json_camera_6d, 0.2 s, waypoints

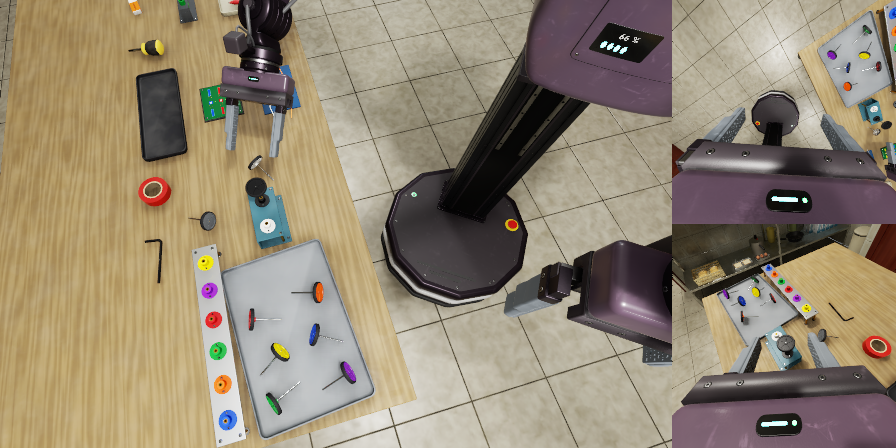R -144 -133 620, -15 96 24, -98 -18 10, 67. L 219 91 315, 1 38 92, -94 -31 14, 110. Camera 703, -1 -38 -92
{"right": {"position": [-0.144, -0.133, 0.620], "rotation": [-0.140, 0.215, -0.967, -0.978, -0.181, 0.101], "gripper": 0.067}, "left": {"position": [0.219, 0.091, 0.315], "rotation": [-0.345, 0.869, -0.354, -0.939, -0.315, 0.141], "gripper": 0.110}}

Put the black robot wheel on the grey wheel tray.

{"right": {"position": [-0.144, -0.126, 0.642], "rotation": [-0.102, 0.079, -0.992, -0.982, -0.167, 0.088], "gripper": 0.067}, "left": {"position": [0.219, 0.091, 0.315], "rotation": [-0.345, 0.869, -0.355, -0.939, -0.315, 0.140], "gripper": 0.110}}
